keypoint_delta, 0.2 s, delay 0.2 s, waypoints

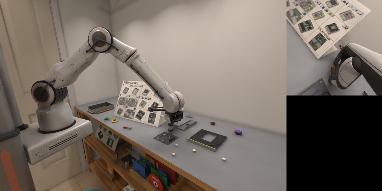R 144 414 838, 4 97 22, 21 -23 95, 7, tips 24 46 155, 25 87 157, 9 62 105, -14 57 94, -30 55 84. Base. Camera 419, -2 23 97, 100 7 0

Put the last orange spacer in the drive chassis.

R500502500501499507498502493t500506500i500494500m500500499r500500500l500501499 B500500500
